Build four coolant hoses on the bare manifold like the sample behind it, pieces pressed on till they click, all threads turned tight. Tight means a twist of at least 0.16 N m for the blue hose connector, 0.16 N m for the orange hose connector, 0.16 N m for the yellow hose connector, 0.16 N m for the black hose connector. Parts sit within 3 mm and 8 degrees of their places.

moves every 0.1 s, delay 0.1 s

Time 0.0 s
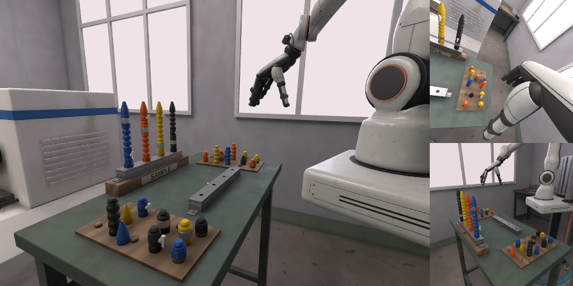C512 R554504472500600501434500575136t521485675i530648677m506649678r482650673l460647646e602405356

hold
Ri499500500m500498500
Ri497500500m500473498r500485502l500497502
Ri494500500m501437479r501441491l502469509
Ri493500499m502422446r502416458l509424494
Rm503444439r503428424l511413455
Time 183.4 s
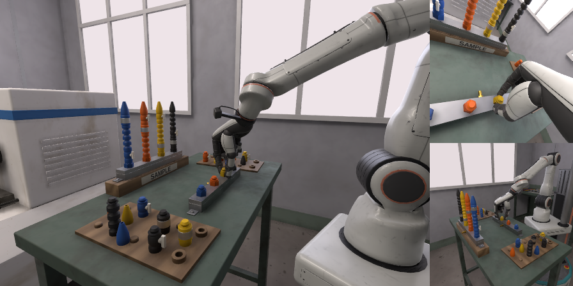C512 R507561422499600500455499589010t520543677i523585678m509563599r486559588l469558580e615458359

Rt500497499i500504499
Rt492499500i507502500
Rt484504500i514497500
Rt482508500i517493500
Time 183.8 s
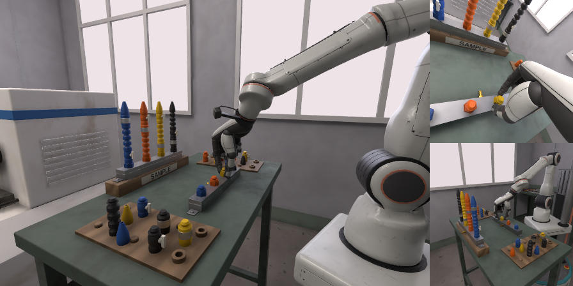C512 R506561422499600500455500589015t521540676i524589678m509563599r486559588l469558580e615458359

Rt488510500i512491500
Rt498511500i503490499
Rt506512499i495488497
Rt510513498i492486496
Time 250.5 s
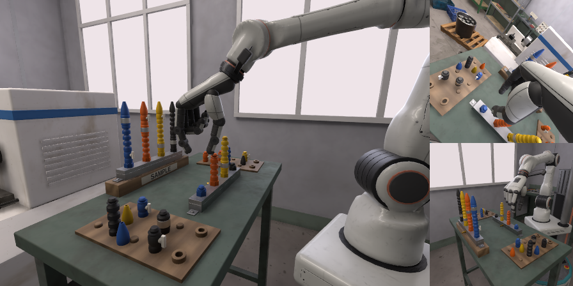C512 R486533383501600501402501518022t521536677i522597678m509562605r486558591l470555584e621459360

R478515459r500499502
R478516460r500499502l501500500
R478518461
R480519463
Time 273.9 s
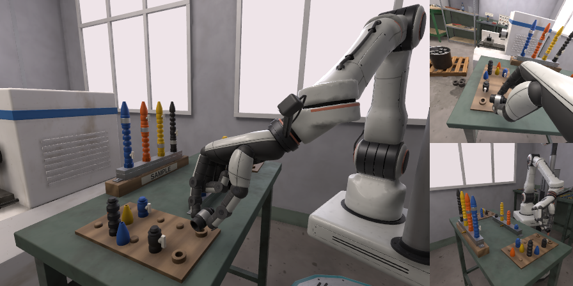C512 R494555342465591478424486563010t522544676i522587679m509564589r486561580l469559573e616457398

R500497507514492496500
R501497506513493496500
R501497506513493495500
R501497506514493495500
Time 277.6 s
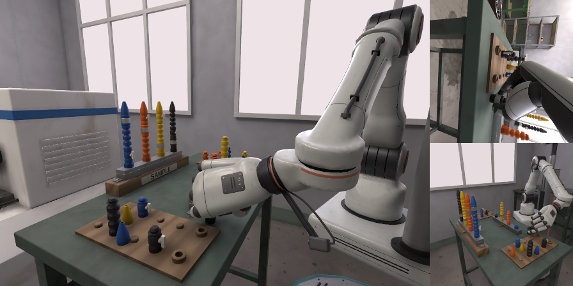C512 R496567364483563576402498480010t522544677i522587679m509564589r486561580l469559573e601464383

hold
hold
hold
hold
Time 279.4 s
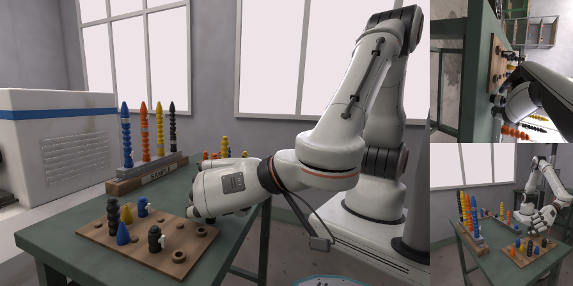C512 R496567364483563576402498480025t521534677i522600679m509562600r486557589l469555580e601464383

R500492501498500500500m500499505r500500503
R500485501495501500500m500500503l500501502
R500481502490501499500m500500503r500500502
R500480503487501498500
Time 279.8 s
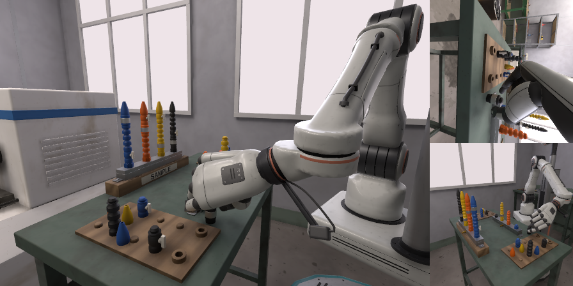C512 R496563364484566573402498480025t521534677i521599678m509562604r486557593l470555584e602463385

R500479505485502498500
R500479504485502498500
R500484504485502498500
R500490504484502498500
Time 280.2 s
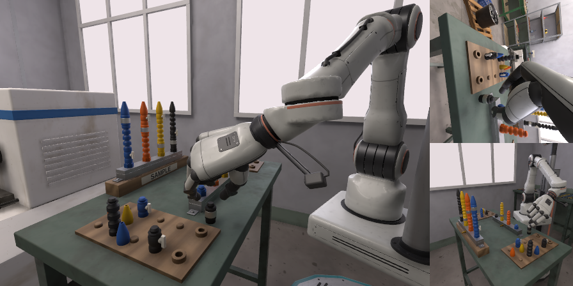C512 R496555364488581557401498483025t521534677i521599678m509561605r486557594l470556584e610459394

R500494504483502498500
R500494505483502498500
R500494505483503498500
R500494505483503498500
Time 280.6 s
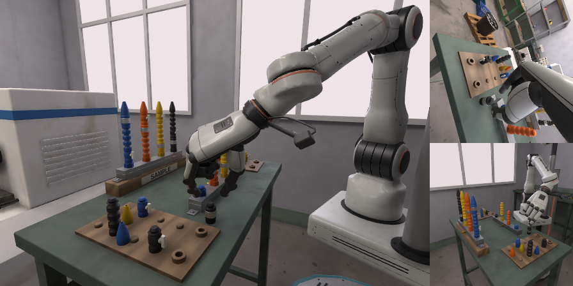C512 R496554365493593536401498487025t521534677i521599678m509561605r486557594l470556584e615457400

R501495504484502498500
R501495505484502498500
R501495505483502498500
R500495505484502498500
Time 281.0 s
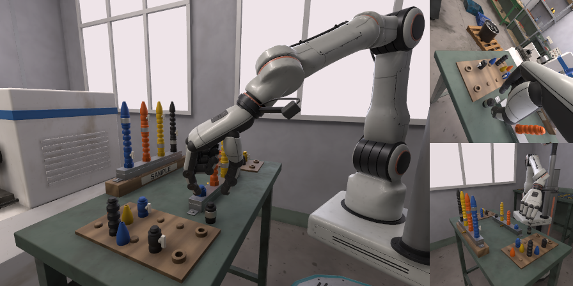C512 R496552365497599516400499490025t521534677i521599678m509561605r486557594l470556584e620457405

R500496503489502499500
hold
hold
hold
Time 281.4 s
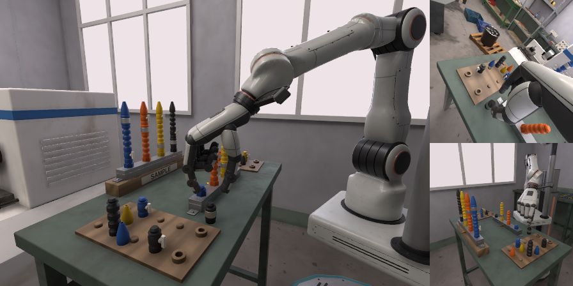C512 R496551365499600500400499493025t521534677i521599678m509561605r486557594l470556584e622456406

hold
hold
R502500501
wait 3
R499507501
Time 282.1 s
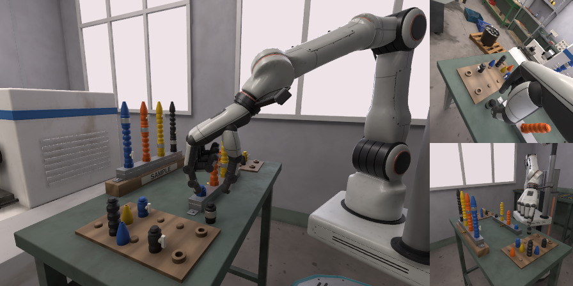C512 R496551365499600500400499493025t521534677i521599678m509561605r486557594l470556584e622456406

R498515502
R499519502
R500518501500499500500
R501518501
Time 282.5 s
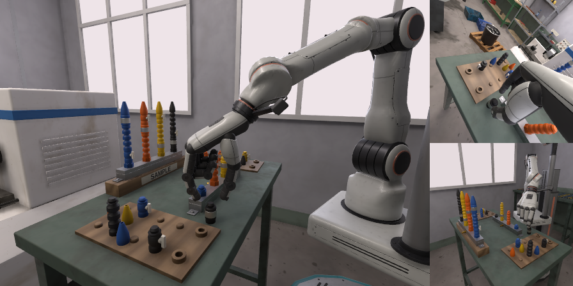C512 R495557366500600500400500493025t521534677i521599678m509561605r486557594l470556584e620457405

R501518501500500500500t500504500i500498500
R501514501t500506500i500496500
R501509501i500496500
R501505501t500505500i500496500
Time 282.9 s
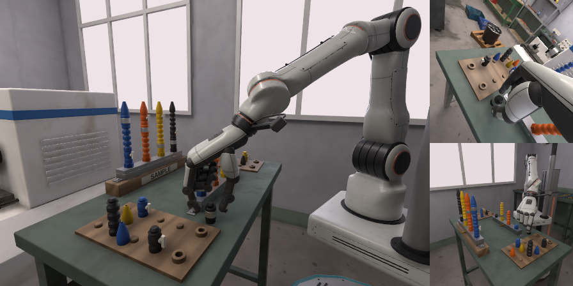C512 R495564366500600500400500492021t522537677i521597678m509561605r486557594l470556584e617457404

Rt500505500i500496500
Rt500505500i500496500
Rt500504500i500495500
Rt500505500i500495500
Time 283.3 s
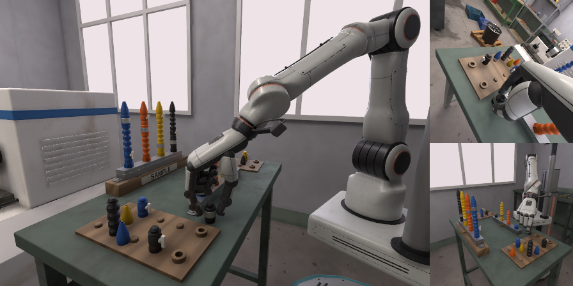C512 R495566366500600500400500492013t522543677i522593678m509561605r486557594l470556584e616457404

Rt499505500i500495500
R501499500t500504499i500497499
Rt501509497i501491497m500500496r500501497l501500497
Rt502514495i502486495m500499495r500500496l501501496
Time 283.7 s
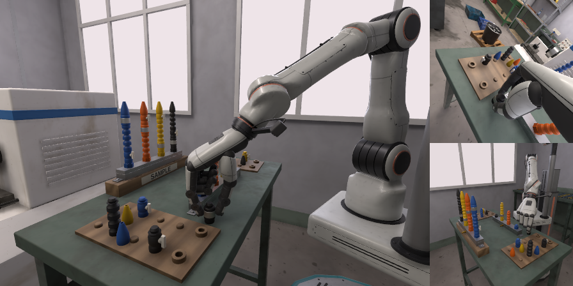C512 R495565366500600500400500492009t521546677i522591679m509561605r486557594l470556584e616457404

Ri502486496r500500496
R501497501t501515495i502486496m500500495r500500496l501501496
R502487502t501515496m500500495r500500496
R506476505r500500496l500501497
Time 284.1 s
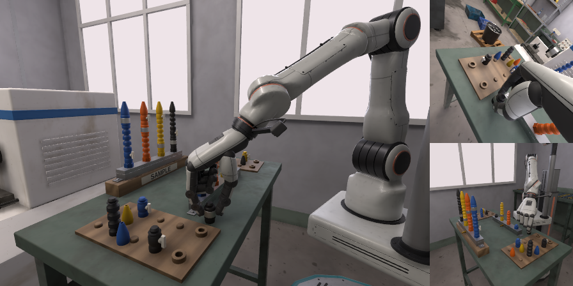C512 R496565366500600500400500492007t522546676i522589678m509561600r486557589l470557580e617457404

R515470514m500500496r500501496l500501497
R524469524m500500496r500501496l500501497
R527468531
R527469533m500501496r499501496l500501497
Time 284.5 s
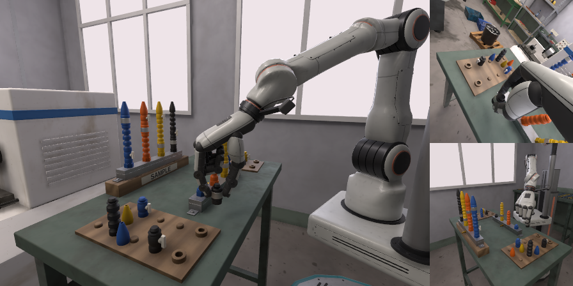C512 R500556370500600500400500492008t522547676i522589678m510561595r486558585l470558576e628456408

R524468536
R521469537
R519469539m500502498r500502499l500501499
R517470540
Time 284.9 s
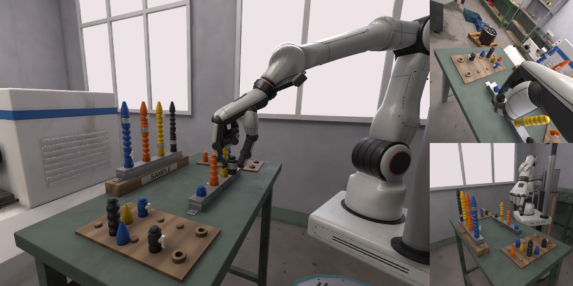C512 R511540387499600500400499492008t522547676i522589678m510562591r486558580l469559573e645458411

R515471542
R512472544r499502499
R510475547
R507480548
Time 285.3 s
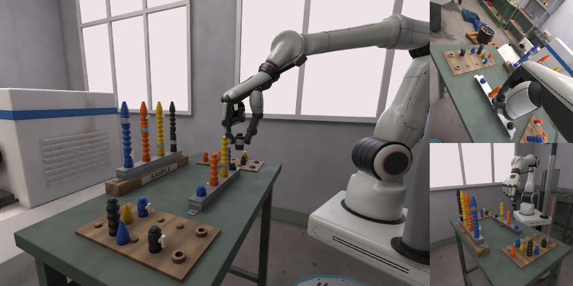C512 R517528405499600500400499492009t522547676i522589678m510564589r486560580l469560572e654460406

R504489551
R501499551
R497514548
R495529540501501500500
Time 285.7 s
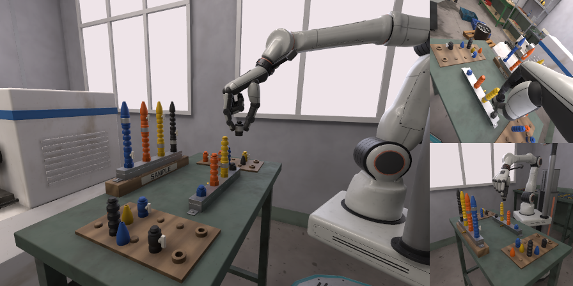C512 R519522423499600500400499492009t522547676i522589678m510564589r485561579l469560572e649459400

R495541528
R496546518
R498543509
R500534504
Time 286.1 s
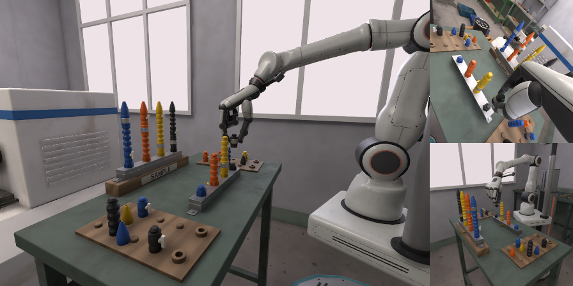C512 R516538439500600500400500493009t522547676i522589678m510564589r485561579l469560572e640457401

R501520501
hold
hold
hold
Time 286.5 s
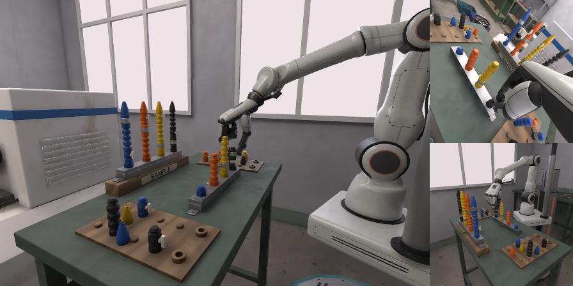C512 R516548440500600500400500493009t522547676i522589678m510564589r485561579l469560572e638457402

hold
hold
hold
R500499500
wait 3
R501505501t500517495i503483495
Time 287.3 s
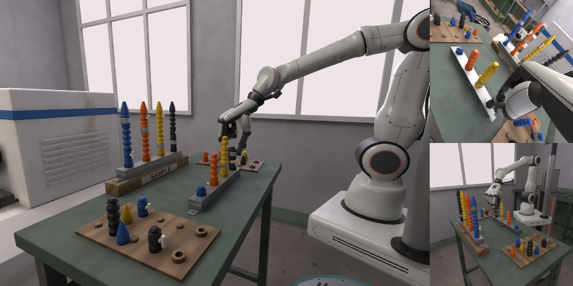C512 R515548440499600501400500493009t522547676i522589678m510564589r485561579l469560572e638457402

R502510501t500518495i503482495
R502510501499500499500
R501507501
R501505500500500500500
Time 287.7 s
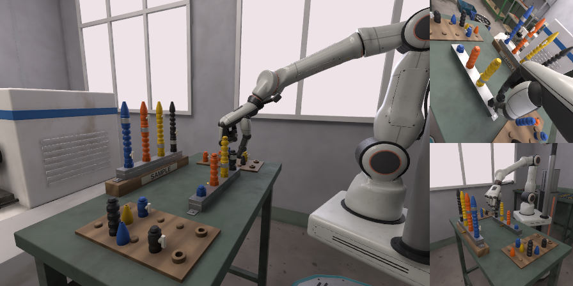C512 R516551440500600500400500493009t521547676i522590678m510564589r485561579l469560572e637457403

R501504500t501513496i502486496
R501502500t500504499i500495499
R501502500t500499500i500501500
R501500500t500499500
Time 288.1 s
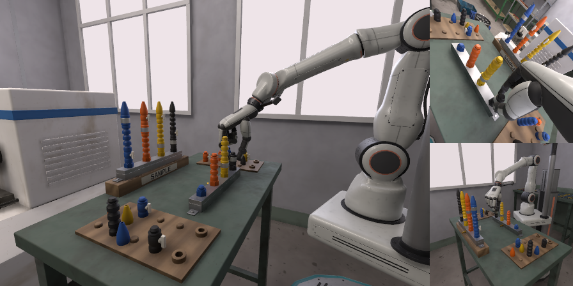C512 R516553440500600500400500493010t521546677i522590678m510564589r485561579l469560572e636457403

R501497501t500498500i500502500
R501490501t500498500i500502500
R500483500t500503499i500497499m499498516r500496514l501496512
R499480500t501511497i501489497m499498513r500496512l501496510
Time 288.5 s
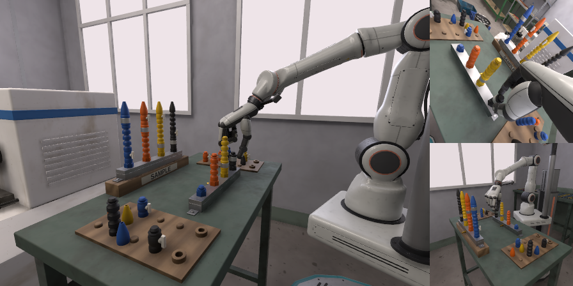C512 R516550440500600500400500493013t521544677i522593678m510564589r485561580l469560572e637457403

R498481500t502518495i502482495m499499506r500498505l501498505
R499487500t500501501i500499501m500500505r500500504l501499504
Ri499504503
Rt499489503i499508503
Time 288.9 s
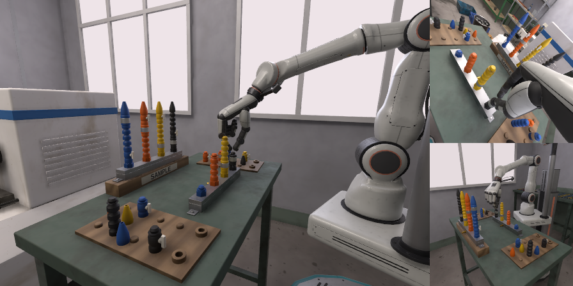C512 R515544440500600500400500493000t522554675i523583676m509561602r486557591l470555582e638457402

Rt500503499i500496499m500500499r500500499l500501499
Rt500502500i500497500m500501500r500500501l500501500
Rt500504500i500496500r500500501
Rt500502501i500498501
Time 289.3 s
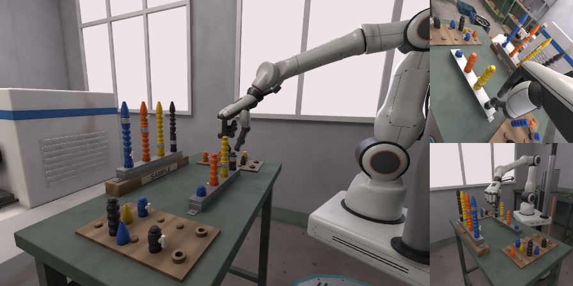C512 R515544440500600500400500493000t522552676i522583678m509562604r486557593l470556584e638457402

Rt500503500i501496500
Rt500503500i501495500
Rt500504500i501495500
Ri500495500
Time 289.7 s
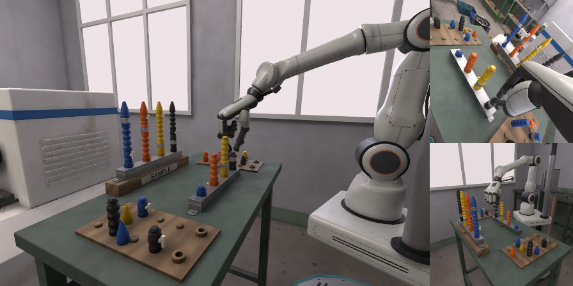C512 R515544440500600500400500493000t522555676i523579678m509562605r486557594l470556585e638457402

Rt499503500i500495500
Rt499500500i500498500
Rt500508498i501491497m500499498r500500498l501500498
Rt502516495i503484494m500499495r500500496l501500496
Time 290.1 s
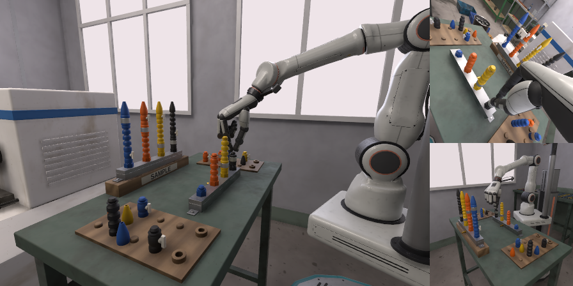C512 R515544440500600500400500493000t521556677i523575679m509562605r486557594l470556585e638457402

Rr500500496l501501496
Rt501508498i501493498m500500495r500500496l501501496
Rt500502499i500498499m500500496r500500496l501501496
R500500500m500500496r500501496l500501497
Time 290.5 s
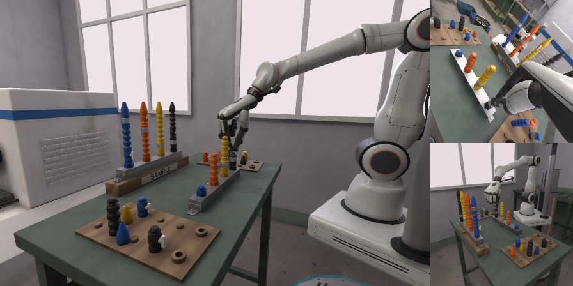C512 R515544440500600500400500493000t521558676i524574678m509562600r486557590l470557580e638457402

R500502500i501497499m500501496r500501496l500501497
R500505500m500501498r500502498l500500499
R500507500m500501500r500501499
R500508500t501506498i501494498m500500502r500500501l500499501
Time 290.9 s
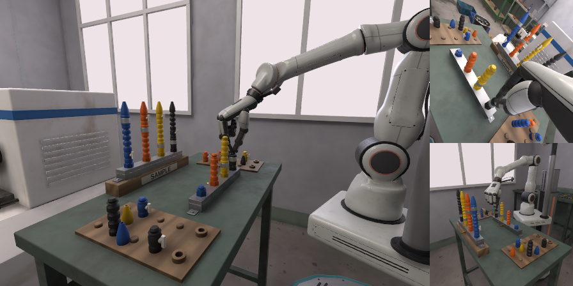C512 R515545440500600500400500493000t521557676i524575678m509563595r486558585l470558577e638457403

R501510500t501513495i502487495m500500501r499500500
R502513500t502519493i503481493m500500498r500501498l500501498
R502515500m500500496r500501496l501501497
R501516500m500500496l501501497
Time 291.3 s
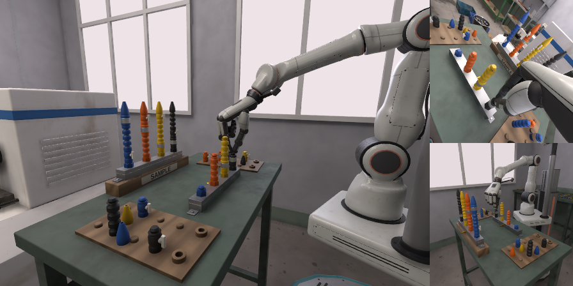C512 R515546440499600500400499493000t521557676i524573678m509563595r486559584l469558576e637457403

R501517500t502520494m500501496r500501497l500501497
hold
hold
R501509500m500500499r499502498
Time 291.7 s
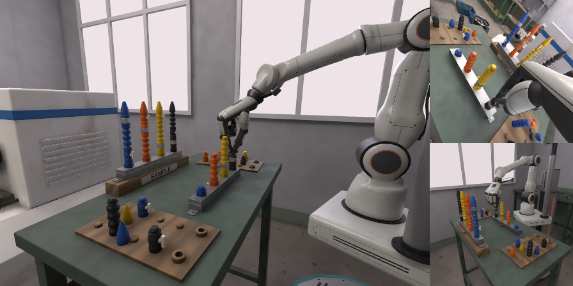C512 R515546440499600500400499493000t521558676i524573678m509564590r486560581l469559573e637457403

R501501501t502519494r499501499
R502489504500497500500t502509496i501491496m500499503r500500502l501499502
R505478511500495500500t500492499i498509499m500498510r501496505l501499505
R512478526500491500500t500480500i496524501m500499513r500497512l502496508
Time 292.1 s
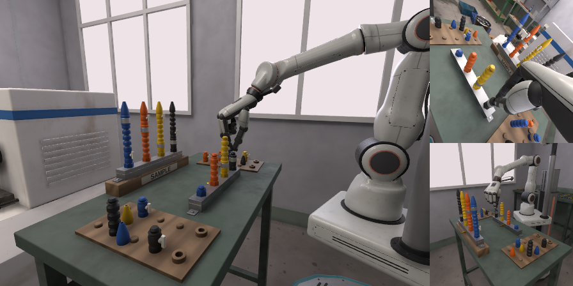C512 R515543441500600501400500490000t521558676i524574678m509563592r486560581l469558574e637457403

R518488540500488500500t500480501i497521500m499500512l501497509
R520498547499487500500
R521503550499486499500r500500503l500500504
R522507550500485499500r500500502
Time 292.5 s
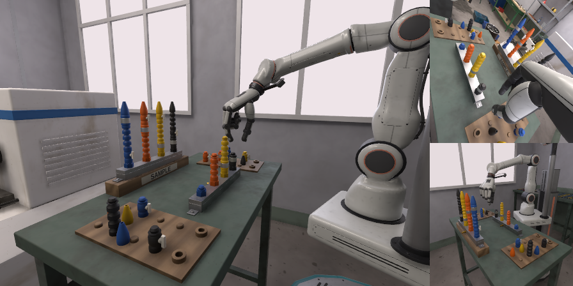C512 R522538458499600500404499473019t521538677i521594678m509562606r486557592l470555583e632456404

R521510549500486499500i500501500
R521513548500486499500
R520515545500486498500i501501500
R516518536500488498500
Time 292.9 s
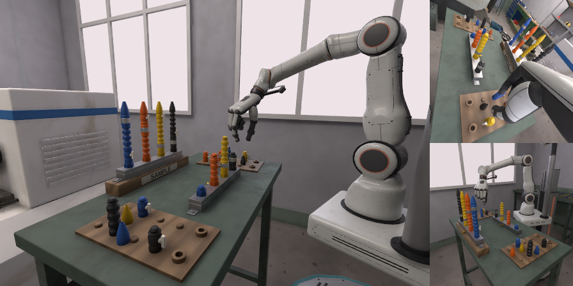C512 R530543479499600500412499453020t521537677i522595678m508562606r486557594l470555585e620457417

R511518526500491499500
R506512513501495499500
hold
R501499499
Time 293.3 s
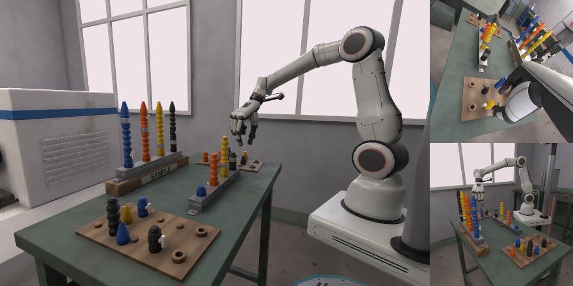C512 R534549488500600500418500443020t521537677i523595678m508562606r486557594l470555585e614459428

hold
hold
hold
R501513499
R501526499500501501500
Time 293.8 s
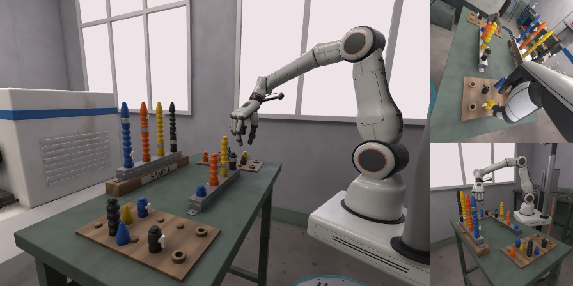C512 R534549488500600501418501443020t521537677i523595678m508562606r486557594l470555585e614459428

R501530499
R501525500t500503500i499499500
R501518499t500506500i499497500
R501511499500500500500
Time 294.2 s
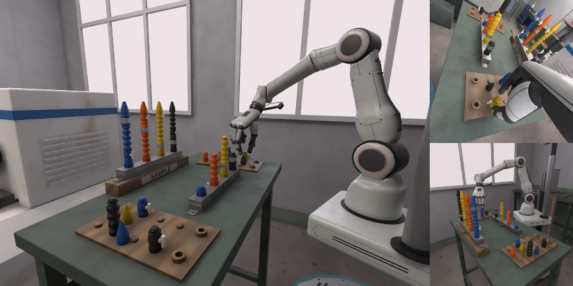C512 R534560488500600500417500444020t521538677i523595678m508562606r486557594l470555585e612460430

R501505499t500505500i500497500
Rt500504500i500496500
Rt500504500
Rt500504500i501496500m499500500
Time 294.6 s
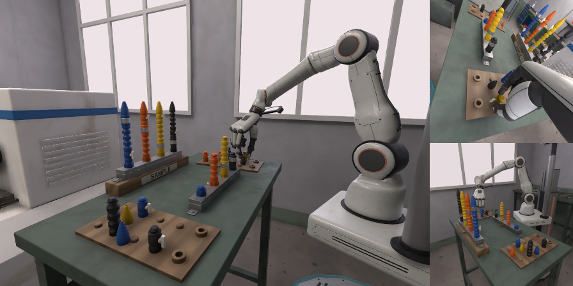C512 R534563488500600500417500444012t521544677i522592678m508562605r486557594l470555585e612461431

Rt500499500i501496500
Rt500499500i500499500
Rt501511497i501491497m500500498r500500498l500500499
Rt502523493i502482494m501500495r500500496l501500496
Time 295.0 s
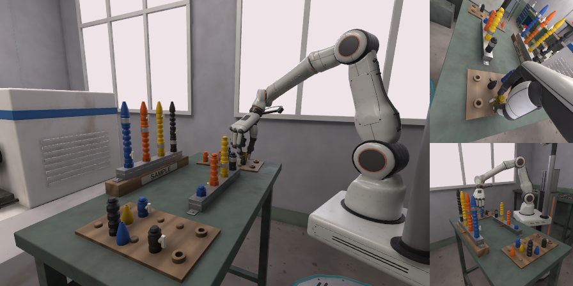C512 R534563488500600500417500444010t521544677i523589678m508562605r486557594l470555585e612461431

Rt503531489i503474490r500500496l501501496
Rt503529490m501500495r500500496l502501496
R500497500m500500496r500500496l501501496
R500486499m500500496r500501496
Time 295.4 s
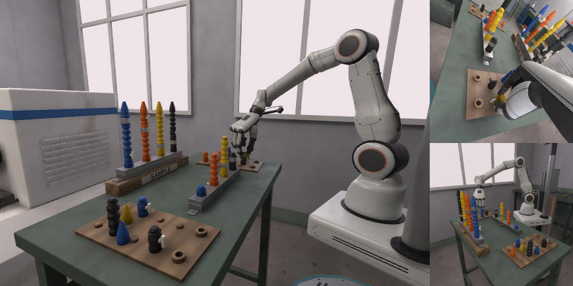C512 R534563488500600500417500444006t521548676i522587677m509562600r486557589l470556581e612461431

R499473497t504528490m500500496r500501496l500501497
R496462489500501500500m500500496r500501496l500501497
R492457480500502500500m500500496r500501496l500501497
R489459472500502500500m500500496r500501496l500501497
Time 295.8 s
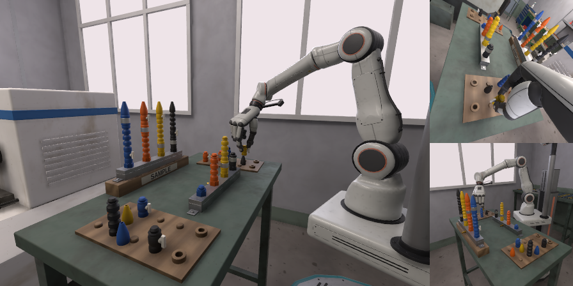C512 R533553486500600500417500445006t521548676i522587677m509563595r486558585l470557576e614459427

R487463466500502500500m500500496
R485467463500502500500m500501496r499502498l500501498
R484469460499502500500
R483471459499502501500
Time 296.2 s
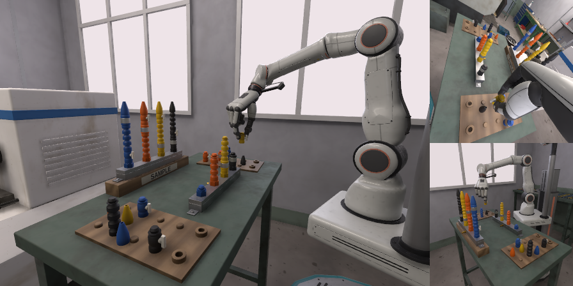C512 R528539474500600501415501447006t521548676i522588677m509563591r486559581l469558573e620457416

R483474458499502501500r500501499
R482475456499502501500
R482478456
R482480456500502501500
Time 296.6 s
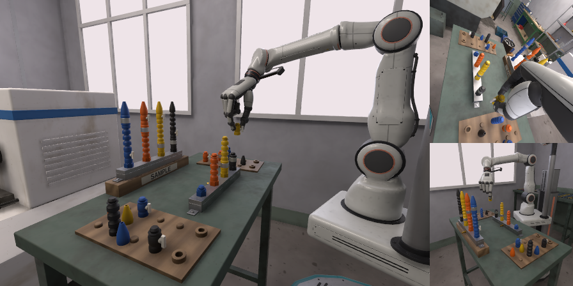C512 R520525453500600501413501450006t521548676i522588677m509564589r486561580l469559572e626456409

R481482455
R481486454499502501500
R481492455499502501500
R485500463499502501500
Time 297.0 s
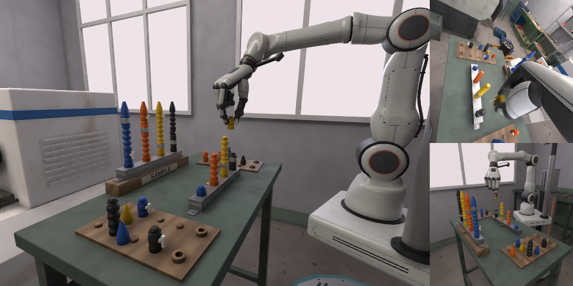C512 R512518434500600501412501452006t521548676i522588677m509564589r486561580l469559572e630456406

R489506473
R495507487
R499503497
hold
